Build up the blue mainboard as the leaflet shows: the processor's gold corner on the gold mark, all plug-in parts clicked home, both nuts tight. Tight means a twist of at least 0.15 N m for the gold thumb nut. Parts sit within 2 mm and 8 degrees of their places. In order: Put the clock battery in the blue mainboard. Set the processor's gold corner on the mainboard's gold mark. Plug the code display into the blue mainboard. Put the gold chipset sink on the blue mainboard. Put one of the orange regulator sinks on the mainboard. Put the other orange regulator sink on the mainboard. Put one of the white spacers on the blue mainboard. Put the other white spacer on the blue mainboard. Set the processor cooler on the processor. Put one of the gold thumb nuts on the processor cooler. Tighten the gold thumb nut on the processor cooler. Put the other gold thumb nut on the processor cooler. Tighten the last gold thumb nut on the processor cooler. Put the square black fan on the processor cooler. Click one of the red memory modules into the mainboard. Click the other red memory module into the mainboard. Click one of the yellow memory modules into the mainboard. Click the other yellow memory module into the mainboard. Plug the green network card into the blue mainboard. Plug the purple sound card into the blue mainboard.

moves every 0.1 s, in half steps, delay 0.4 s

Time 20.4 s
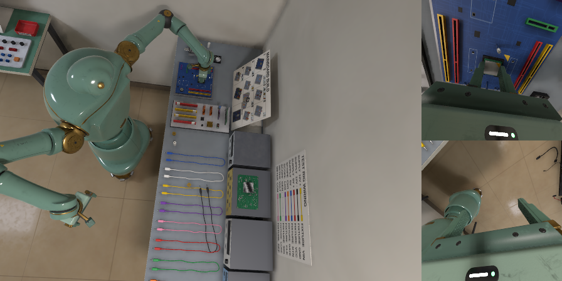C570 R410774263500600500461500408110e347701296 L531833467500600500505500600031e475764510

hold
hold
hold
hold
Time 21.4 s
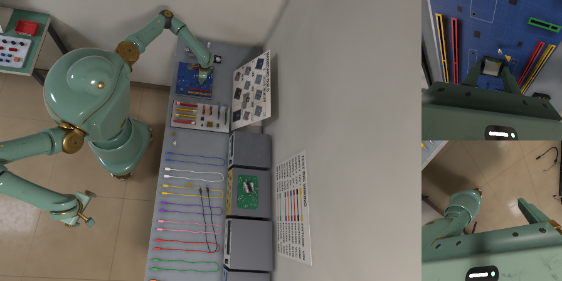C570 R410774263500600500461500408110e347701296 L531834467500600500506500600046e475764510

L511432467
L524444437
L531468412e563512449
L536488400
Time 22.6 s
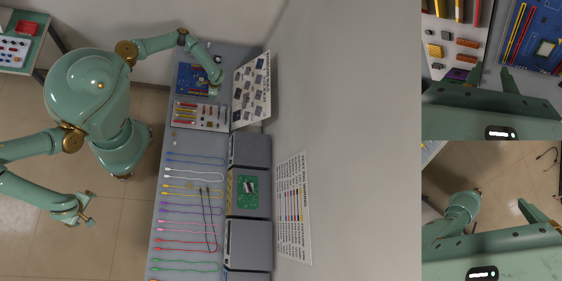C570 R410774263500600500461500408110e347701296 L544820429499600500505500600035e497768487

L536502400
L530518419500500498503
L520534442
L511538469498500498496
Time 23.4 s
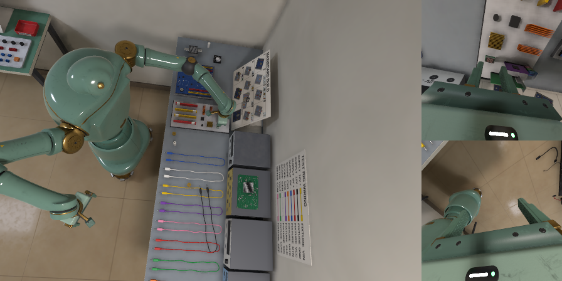C570 R410774263500600500461500408110e347701296 L558824391499600501505499600037e509771445

hold
hold
hold
hold
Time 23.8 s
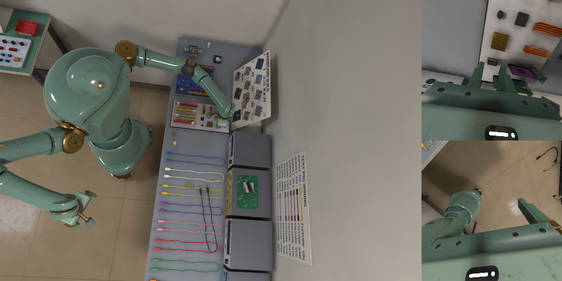C570 R410774263500600500461500408110e347701296 L558829390500600500505500600033e509773443

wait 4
L498498500
hold
hold
hold
L498504500
L498512500
L498522500498500500500
L498528500
L500522500
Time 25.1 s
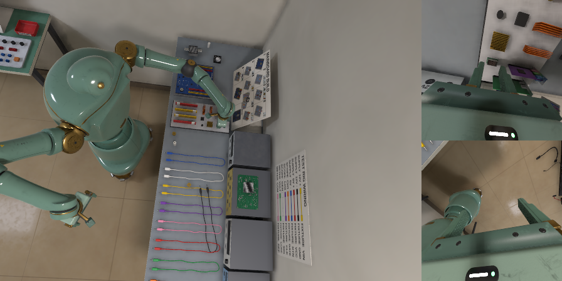C570 R410774263500600500461500408110e347701296 L558829390500600500505500600033e509774443

L500514500
hold
hold
hold
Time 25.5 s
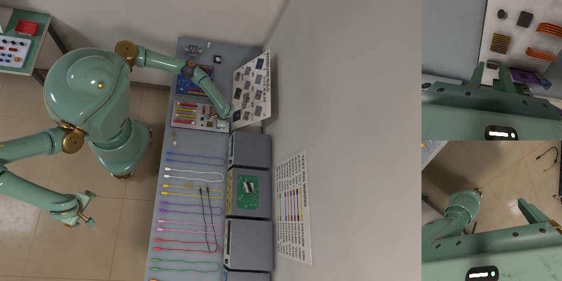C570 R410774263500600500461500408110e347701296 L558833390500600500505500600033e508776443

L498498500500500498486
hold
hold
L500500500
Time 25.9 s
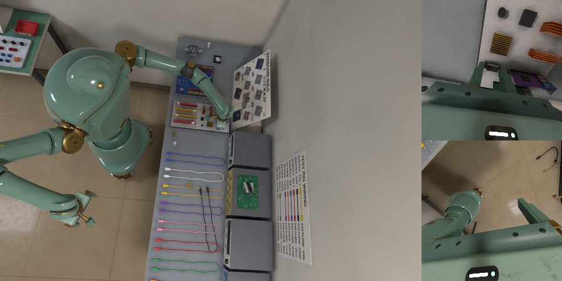C570 R410774263500600500461500408110e347701296 L558835390500600500505500600033e508777443

hold
L500500500500500500495
hold
hold
L500494500
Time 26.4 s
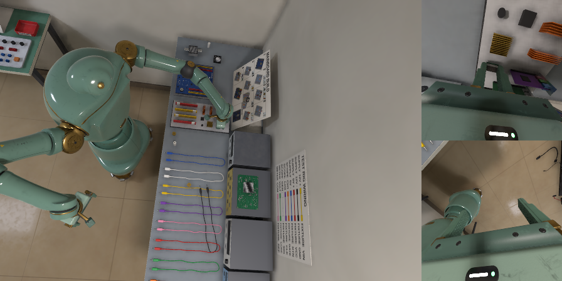C570 R410774263500600500461500408110e347701296 L558835390501600500505500600023e508777444

L500488500
L498476500
L492464501
L468452503e505474532
L443448508e503470552
L418466528
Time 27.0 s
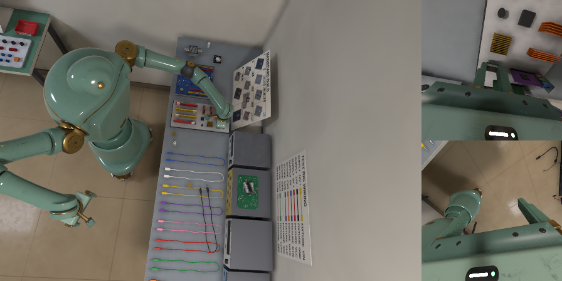C570 R410774263500600500461500408110e347701296 L558834390501600500505500600023e508777444

L407488552500500504500
L411500573
L422502586
L427500594
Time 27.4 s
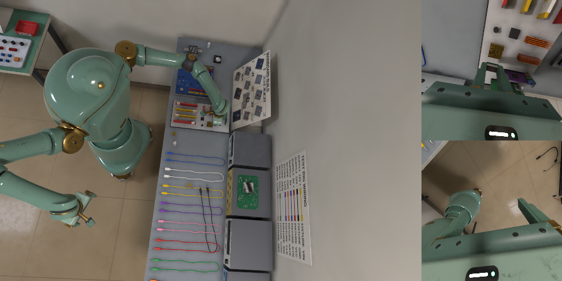C570 R410774263500600500461500408110e347701296 L550824391502600499505501600023e509772451

L430500598
L430500598
L431500595
L432502597
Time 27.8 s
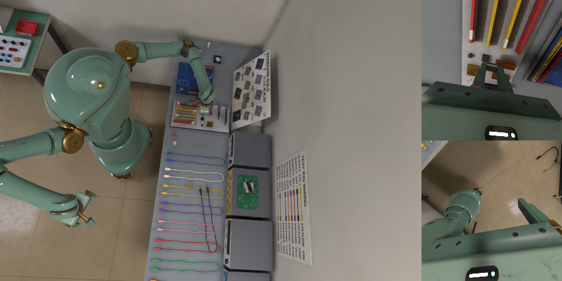C570 R410774263500600500461500408110e347701296 L532823407502600499505501600023e504771472

L432500597
L434500597
L433500595502500502500
L435502593
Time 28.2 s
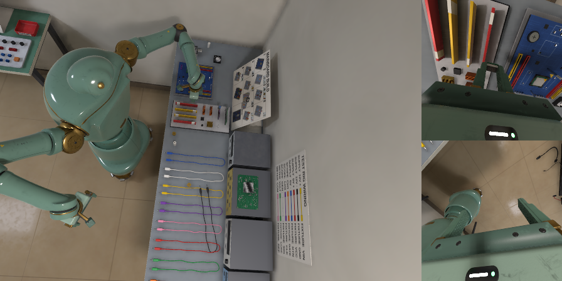C570 R410774263501600500461500408110e347701296 L517823428501600499505501600023e493768493

L440506584
L458520559
L477532532
L493528513
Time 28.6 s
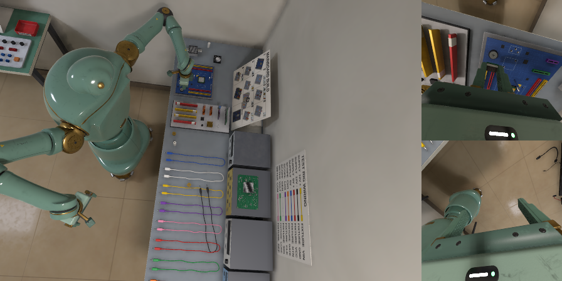C570 R410774263501600500461500408110e347701296 L503823448501600500505500600023e473761511

L498518504
L498508500
hold
hold
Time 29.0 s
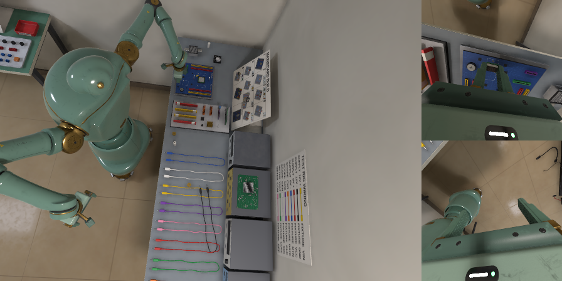C570 R410774263501600500461500408110e347701296 L496828459500600500505500600023e458755518

hold
hold
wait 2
L502500500
L504502502500502498500
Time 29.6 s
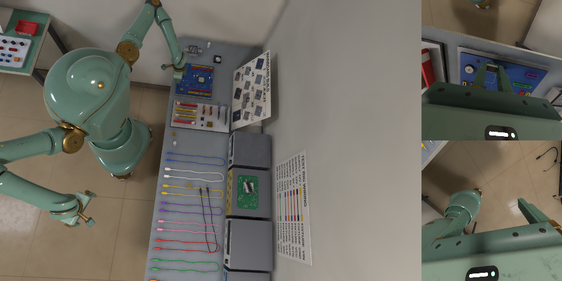C570 R410774263500600500461500408110e347701296 L496830460501600500505500600023e458755518

L502504502500502496500
L500504502
L500504500
L500506500
L500508500
L500508500
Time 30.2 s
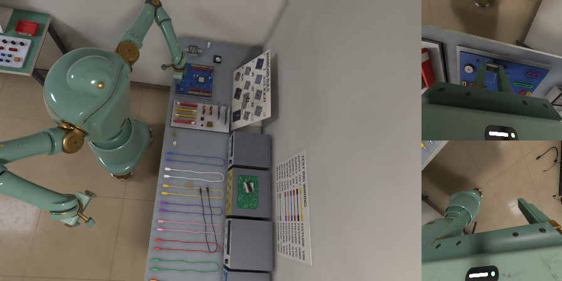C570 R410774263500600500461500408110e347701296 L496831460502600500506500600023e458755518

L500506500
L500506500
hold
hold
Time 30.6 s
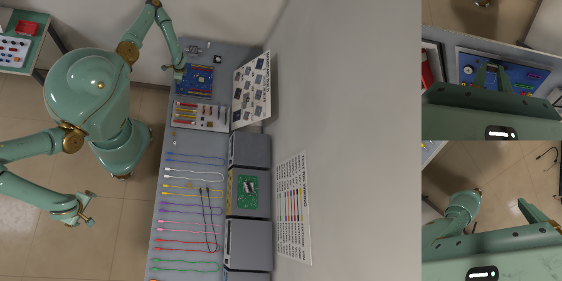C570 R410774263500600500461500408110e347701296 L496832460502600500506500600023e459755518

L500502500
hold
hold
L500500500
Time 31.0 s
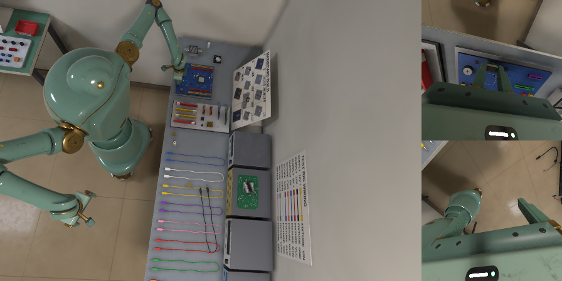C570 R410774263501600500461500408110e347701296 L496833460502600500506500600023e459755518

hold
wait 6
L500500500500500500515
L500500500500500500506
hold
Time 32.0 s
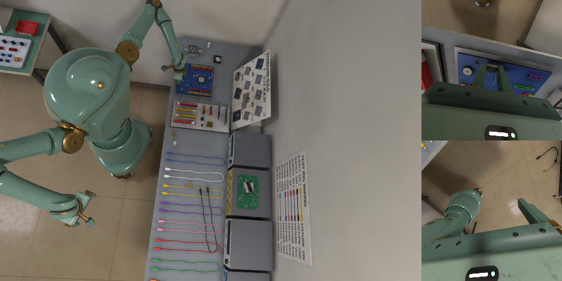C570 R410774263501600500461500408110e347701296 L496833460502600500506500600023e459755518

hold
L498496500
L500484500
L504470496
L514452480
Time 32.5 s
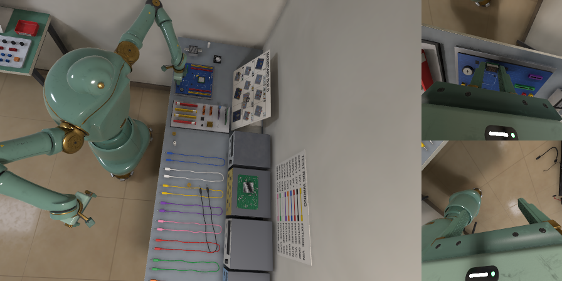C570 R410774263500600500461500408110e347701296 L496833460502600500507500600029e459755518

L526444463
L544462439
L558486422500500502504
L564498413
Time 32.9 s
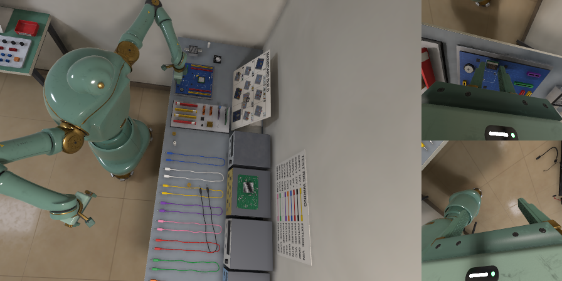C570 R410774263501600500461500408110e347701296 L497830459502600500506500600029e458755518

L565498411
L563498411
L563500411502500498503e580524415
L563500411
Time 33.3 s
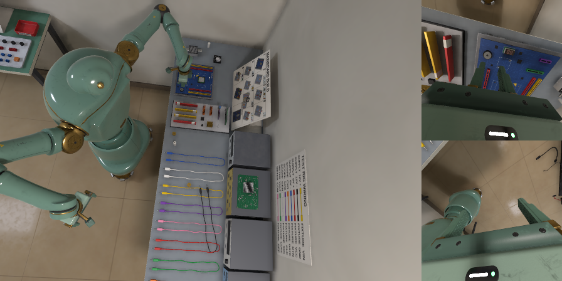C570 R410774263500600500461500408110e347701296 L505822447502600500506500600031e472761512

L565498411500500500504
L564498413
L564500413
L564500413
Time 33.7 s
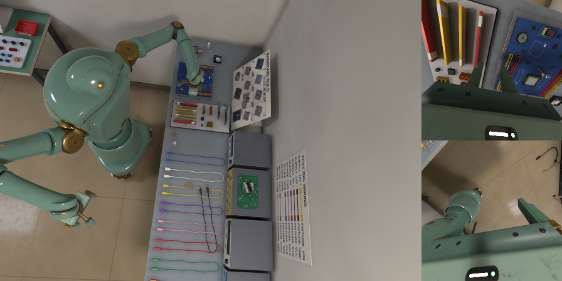C570 R410774263500600499461500408110e347701296 L519822428501600500506500600036e491769495

L562502415
L555506426
L542514443500498498505
L525522469
